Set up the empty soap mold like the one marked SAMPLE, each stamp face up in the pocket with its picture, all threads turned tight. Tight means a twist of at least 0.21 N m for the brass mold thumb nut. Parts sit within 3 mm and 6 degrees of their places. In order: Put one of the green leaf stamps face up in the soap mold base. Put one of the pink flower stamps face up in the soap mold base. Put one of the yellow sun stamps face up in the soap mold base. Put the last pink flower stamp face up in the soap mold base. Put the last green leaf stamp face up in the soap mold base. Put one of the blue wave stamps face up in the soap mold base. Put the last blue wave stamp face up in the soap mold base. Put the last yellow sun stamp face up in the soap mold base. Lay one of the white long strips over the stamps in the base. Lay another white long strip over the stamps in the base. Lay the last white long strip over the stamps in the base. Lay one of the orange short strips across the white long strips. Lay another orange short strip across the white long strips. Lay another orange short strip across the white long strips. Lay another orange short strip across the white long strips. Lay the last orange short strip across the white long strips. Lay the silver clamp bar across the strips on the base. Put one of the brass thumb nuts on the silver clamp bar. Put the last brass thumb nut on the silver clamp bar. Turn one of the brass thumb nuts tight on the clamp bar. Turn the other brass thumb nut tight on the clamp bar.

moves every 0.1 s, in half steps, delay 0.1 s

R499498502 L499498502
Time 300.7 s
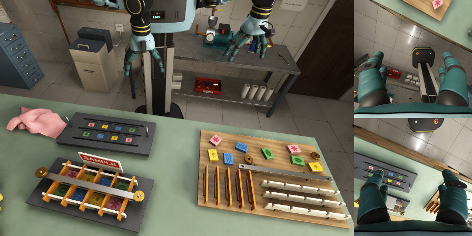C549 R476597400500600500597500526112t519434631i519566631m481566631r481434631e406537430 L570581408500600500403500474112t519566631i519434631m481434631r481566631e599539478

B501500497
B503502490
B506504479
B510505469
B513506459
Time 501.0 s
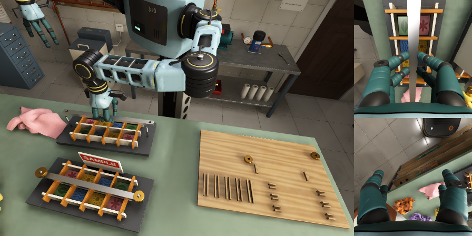C549 R365597445500600500580500439112t519434631i519566631m481566631r481434631e376558519 L445628365502600501488501401011t519514630i519487631m481486631r481514630e519565349

hold
hold
hold
hold
hold
L499498496500498502500
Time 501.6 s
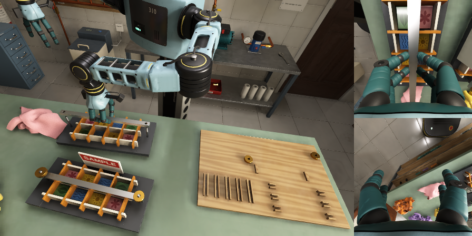C549 R365597445500600500580500439112t519434631i519566631m481566631r481434631e376558519 L442630365501600501488501401011t519514630i519487631m481486631r481514630e516566349

L498500492
L498506492
L499512496
L500516500500498500500
L500514502
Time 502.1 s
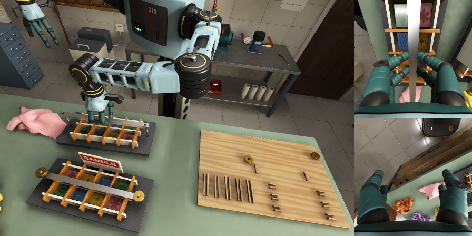C549 R365597445500600500580500439112t519434631i519566631m481566631r481434631e376558519 L441631364500600501489501401011t519514630i519487631m481486631r481514630e516566349

L511510502
L519504502
L509500502
L497500505
L499498504
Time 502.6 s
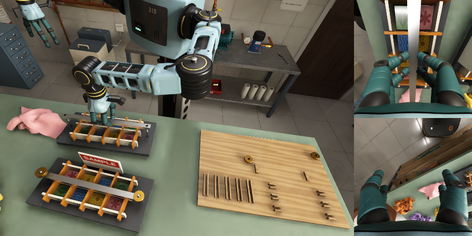C549 R365597445500600500580500439112t519434631i519566631m481566631r481434631e376558519 L442633364500600501489501401011t519514630i519487631m481486631r481514630e517567349

L510498506
L504498507
L494498508
L497500503
L508500498
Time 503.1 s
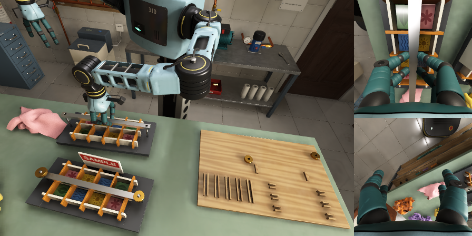C549 R365597445500600500580500439112t519434631i519566631m481566631r481434631e376558519 L442633365500600501489501401011t519514630i519487631m481486631r481514630e516567349

L505504497
L501506498
L500506500
Lt500478489i500537475m500534478r500465477
hold
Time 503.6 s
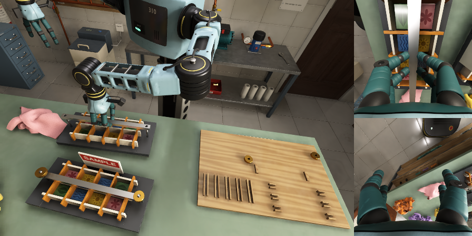C549 R365597445500600500580500439112t519434631i519566631m481566631r481434631e376558519 L442634365500600501489501401011t519514630i519487631m481486631r481514630e517568349

hold
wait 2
L502510500
L502522500
L502532501
L502534501
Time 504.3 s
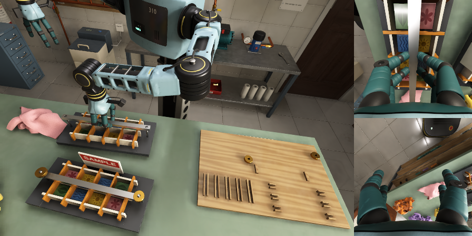C549 R365597445500600500580500439112t519434631i519566631m481566631r481434631e376558519 L442636365500600501489501401011t519514630i519487631m481486631r481514630e516569350

L502524501
hold
hold
hold
hold
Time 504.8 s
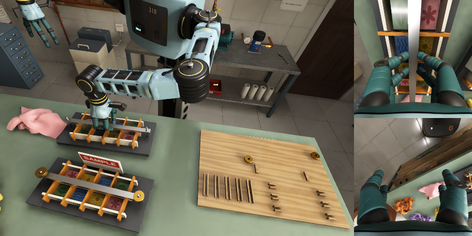C549 R365597445500600500580500439112t519434631i519566631m481566631r481434631e376558519 L442641365500600501489501401011t519514630i519487631m481486631r481514630e516571350

Lt500488496i500521490m500519492r500480491
L502496500t500499500i500499500m500499500r500499500
Lt500502500i500498500m500498500r500502500
L502492500t500504500i500496500m500496500r500504500
L502484501t500508500i500491500m500492500r500508500
L504472501t500508500i500491500m500492500r500508500
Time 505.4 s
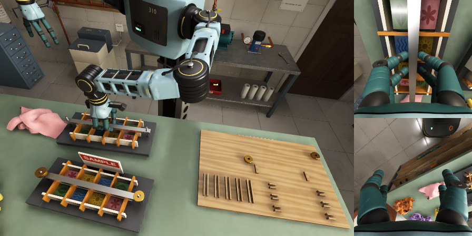C549 R365597445500600500580500439112t519434631i519566631m481566631r481434631e376558519 L442640365500600501489501401017t519517631i519484631m481483631r481517631e516571350

L512458499t500505500i500494500m500494500
L526448496m500498500
L559446490r500501500
L599454483500502500500
L636464474
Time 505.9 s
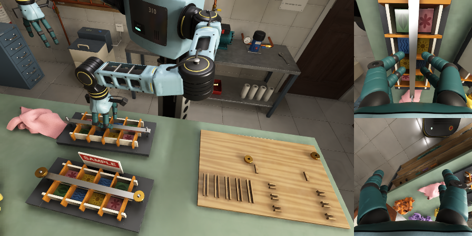C549 R365597445500600500580500439112t519434631i519566631m481566631r481434631e376558519 L445633364500600501489501401032t519524631i519476631m481476631r481524631e520567349

L662474470
L676484469e674488525
L681490468e679486545
L684496469
L684500469
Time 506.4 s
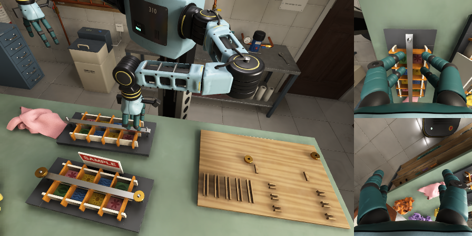C549 R366597445500600500580500439112t519434631i519566631m481566631r481434631e376558519 L475627358499600500489500401032t519524631i519476631m481476631r481524631e551564351

L682506470501502498500
L682508470
L682512470
L684512469
L684516469e587496644
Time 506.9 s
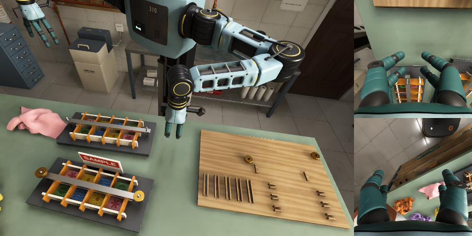C549 R366597445500600500580500439112t519434631i519566631m481566631r481434631e376557519 L510628351498600501488501401032t519524631i519476631m481476631r481524631e584564372

L684518469499502496500e569496638
L682522470e549498624
L682526470e536494611
L682532470e523496589
L678538471e516496570
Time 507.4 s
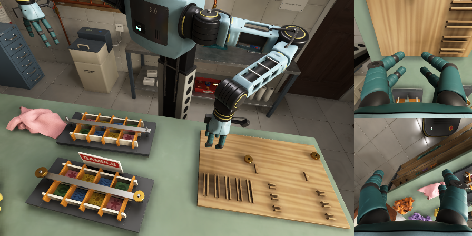C549 R366597445500600500580500439112t519434631i519566631m481566631r481434631e376558519 L546632344499600501487501401032t519524631i519476631m481476631r481524631e598563398

L666544473498500499500e509498549
L647550478e506500527
L613554484e502502510
L582552489e501504498
L548538495e497508497
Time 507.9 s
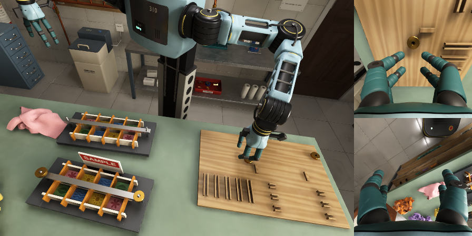C549 R366597445500600500580500439112t519434631i519566631m481566631r481434631e376557519 L576640339499600500487500401032t519524631i519476631m481476631r481524631e600563408

Le499504496
hold
hold
hold
hold
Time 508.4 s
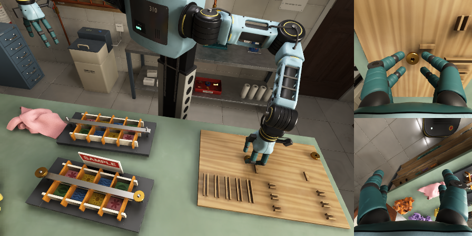C549 R366597445500600500580500439112t519434631i519566631m481566631r481434631e376557519 L582645338500600500487500401032t519524631i519476631m481476631r481524631e600564407

hold
hold
L499500502
hold
hold
L499500502
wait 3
L500514502t500496501i500506500m500506500r500495500
L502530501
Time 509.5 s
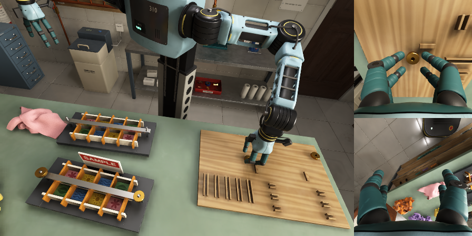C549 R366597445500600500580500439112t519434631i519566631m481566631r481434631e376557519 L582646338500600500487500401032t519524631i519476631m481476631r481524631e600564407

L502536501t500495500i500506500m500506500r500495500
L502532501t500494500i500506500m500506500r500495500
L500520502t500494500i500506500m500506500r500495500
Lt500495500i500506500m500506500r500495500
Lt500495500i500506500m500506500r500495500
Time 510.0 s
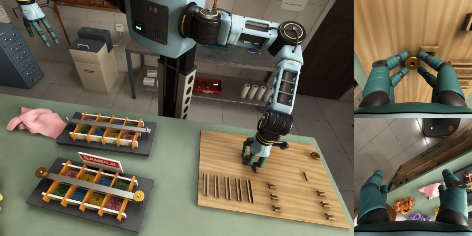C549 R366597445500600500580500439112t519434631i519566631m481566631r481434631e376557519 L581651338500600500487500401016t518516631i519484631m481485631r481517631e599564405

Lt500494500i500501500m500506500r500495500
Lt500494499m500506499r500495500
Lt500493499m500507499r500499500
L504502499500500500500t500493499i500500499r500501500
L502498500t500493499m500507499
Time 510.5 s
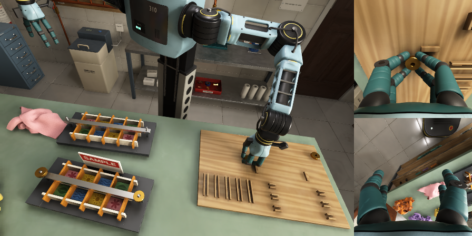C549 R365597445500600500580500439112t519434631i519566631m481566631r481434631e376557519 L581651338500600500487500401009t518511632i519486632m481489632r481512631e599564405

L494482501t500497498i500505498m500506497r500496498
L482464504t500494497i500511497m500511495r500490497e503496512
L447448510t499491495i500515494m500515492r500486494e503494512
L410444519i500514494m500515492r500487494e500498502
L370446524m500514494r500488495e499498486
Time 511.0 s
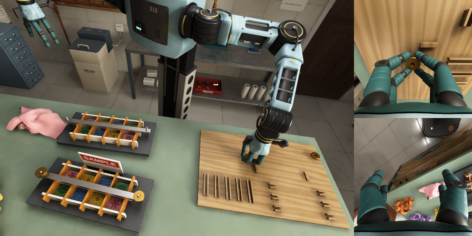C549 R366597444500600500580500439112t519434631i519566631m481566631r481434631e376557518 L579647338500600500487500401004t519509631i519489631m481491631r481510630e600563406

L348450527e494502464
L335456530m500513494e489502445
L329460532e483506426
L327464532e469508402
L325464533e457510387
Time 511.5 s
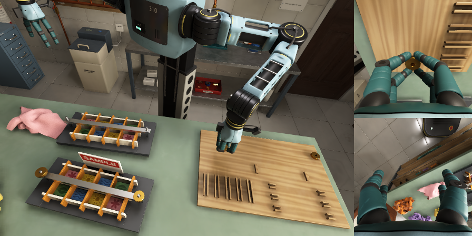C549 R366597445500600500580500439112t519434631i519566631m481566631r481434631e376557519 L550638343501600499487500401003t519508631i519489630m481492631r481509630e598563400

L325466533
L325468533
L323470533
L323472535
L323472535
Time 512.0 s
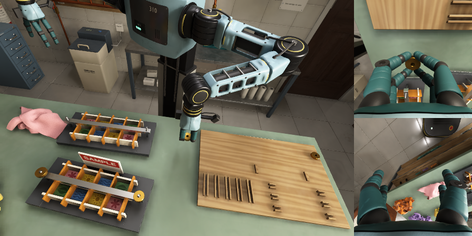C549 R366597444500600500580500439112t519434631i519566631m481566631r481434631e376557519 L516631349501600500487500401003t519508631i519489630m481492631r481509630e586564375

L323474535500498502500
L321476536e333488399
L321478536e321486419
L321480536e318486442
L321480536e319488462
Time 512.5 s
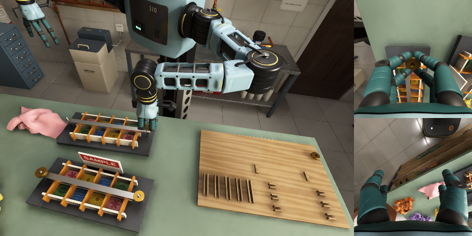C549 R365597444500600500579500439112t519434631i519566631m481566631r481434631e376557519 L481627355501600500488500401003t519508631i519489630m481492631r481509630e556563352

L321482536
L321484536
L321486536
L321490536
L321494536
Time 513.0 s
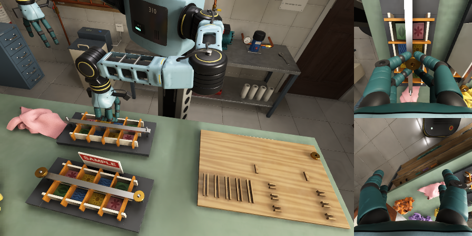C549 R365597445500600500580500439112t519434631i519566631m481566631r481434631e376558519 L446624362501600500488501401003t519508631i519489630m481492631r481509630e520562349

L325500535
L337510532
L356518527
L394532521
L431540514
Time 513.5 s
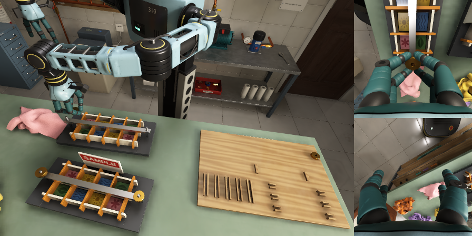C549 R365597445500600500579500439112t519434631i519566631m481566631r481434631e376558519 L412624368502600501488501401003t519508631i519489630m481492631r481509630e488564363

L465532508
hold
L496506501
hold
hold
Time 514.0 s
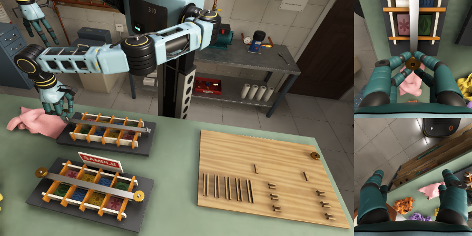C549 R365597445500600500580500439112t519434631i519566631m481566631r481434631e376558519 L403630370500600500488501401003t519508631i519489630m481492631r481509630e479567372

hold
hold
hold
L506498499
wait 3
L502506501498500499500
L502512500
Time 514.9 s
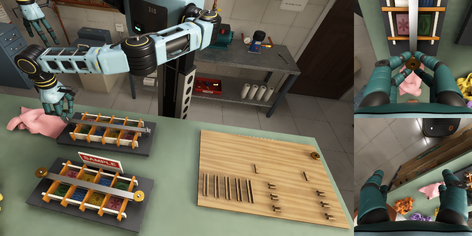C549 R365597445500600500580500439112t519434631i519566631m481566631r481434631e376558519 L403630369500600500488500401003t519508631i519489630m481492631r481509630e479567372

L500514500
L500514500500500498500
L503508503
L508504506
L509500504
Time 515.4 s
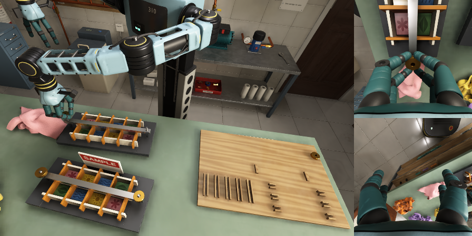C549 R365597445500600500580500439112t519434631i519566631m481566631r481434631e376558519 L402633369501600499488499401003t519508631i519489630m481492631r481509630e478568374

L510500500
L507498496
L503498495
L502498500
L501500504
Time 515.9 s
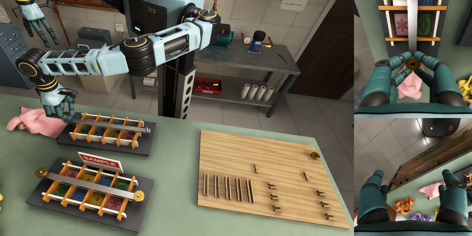C549 R365597445500600500579500439112t519434631i519566631m481566631r481434631e376558519 L403633369501600499488499401003t519508631i519489630m481492631r481509630e479569373

L503502503
L505504503
hold
L506502501
hold
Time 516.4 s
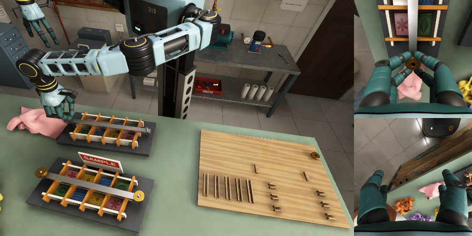C549 R365597445500600500580500439112t519434631i519566631m481566631r481434631e376558519 L403634369502600499488499401003t519508631i519489630m481492631r481509630e478569373

hold
L504498501
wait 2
L504504501
L504508501
L504512501
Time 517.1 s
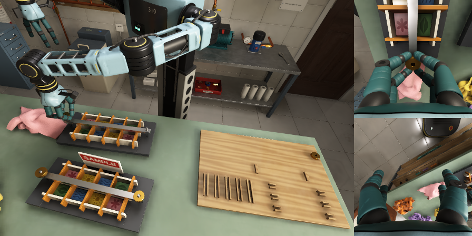C549 R365597445500600500580500439112t519434631i519566631m481566631r481434631e376558519 L403634369502600499488499401003t519508631i519489630m481492631r481509630e478569373

L504512501
hold
hold
hold
hold
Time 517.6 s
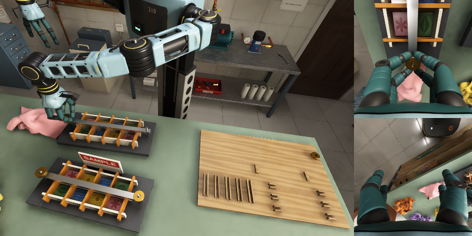C549 R365597445500600500580500439112t519434631i519566631m481566631r481434631e376558519 L403636369501600499488499401003t519508631i519489630m481492631r481509630e478570374

Lt499498498i500506497m500506496r500495497
Lt499508500i500495500m500494499r500506500
Lt499514500i500487500m500485500r500514500
L504498501t499515501i500486501m500484501r500514501
Li500489501m500485501r500512501
Lt500504500i500495500m500494500r500505500
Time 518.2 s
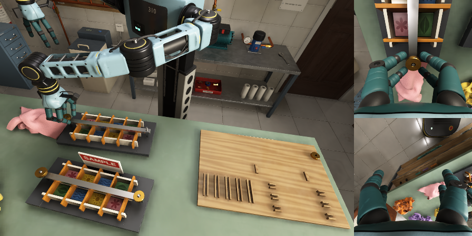C549 R365597445500600500580500439112t519434631i519566631m481566631r481434631e376558519 L403636369502600499488499401028t519523631i519478631m481479631r481521631e478570374

Li500499500m500499500
Lt500499500
L504496501
L504494501
L504484501
L504472501
L504452501
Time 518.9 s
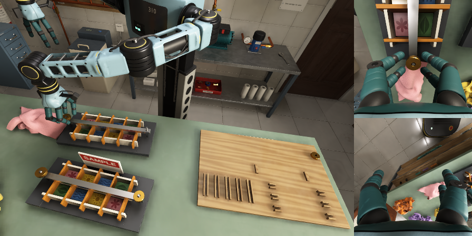C549 R365597445500600500580500439112t519434631i519566631m481566631r481434631e376558519 L403635369502600499488499401032t519524631i519476631m481476631r481525631e478570374

L504436499
L504428501
L504428501
L504448501
hold
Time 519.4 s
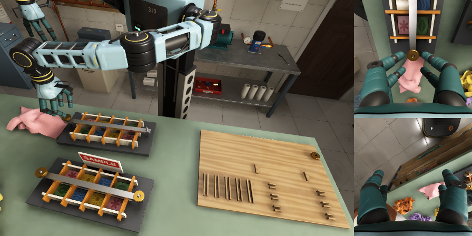C549 R365597445500600500580500439112t519434631i519566631m481566631r481434631e376558519 L403624369501600499488499401032t519524631i519476631m481476631r481525631e479564372

hold
hold
hold
B500500501
B499503510
B497508527
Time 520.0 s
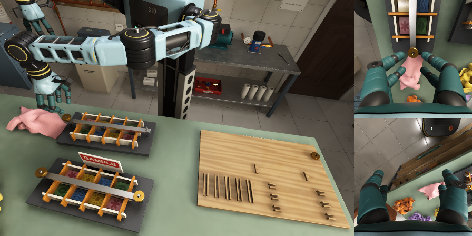C549 R365597445500600500580500439112t519434631i519566631m481566631r481434631e376558519 L403621369502600499488499401032t519524631i519476631m481476631r481525631e479563372

L506498499 B494513545
B493516558
B493518562
B493517559
B494514548
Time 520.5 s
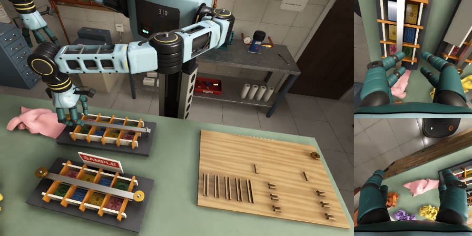C549 R378597422500600500588500453112t519434631i519566631m481566631r481434631e376558497 L427620354501600500504500400032t519524631i519476631m481476631r481525631e502562369

B496509531
hold
hold
hold
hold
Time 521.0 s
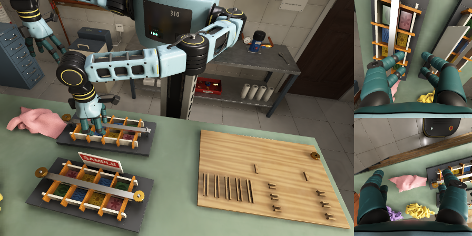C549 R387597410500600500592500462112t519434631i519566631m481566631r481434631e378558485 L442620347501600500514500401032t519524631i519476631m481476631r481525631e515563369

hold
hold
hold
hold
L527500502500504500500
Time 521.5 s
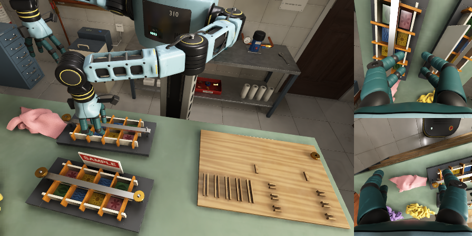C549 R387597410500600500592500462112t519434631i519566631m481566631r481434631e378558485 L442620347502600500514499401032t519524631i519476631m481476631r481525631e515562369

L556502501500510500500
L597506500500516500500
L627508499500522500500
L656510499502526500500
L673510501502530500500
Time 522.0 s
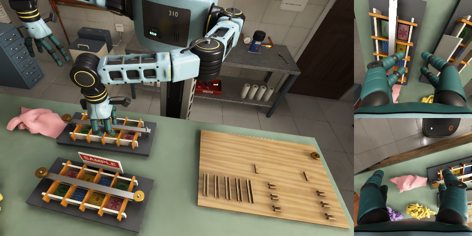C549 R386597410500600500592500462112t519434631i519566631m481566631r481434631e378558485 L453621347501600499507499400032t519524631i519476631m481476631r481525631e528562362

L683512502504532499500
L690512503504534499500
L692514502504534499500
L692514502501534498500
L692516502501534498500
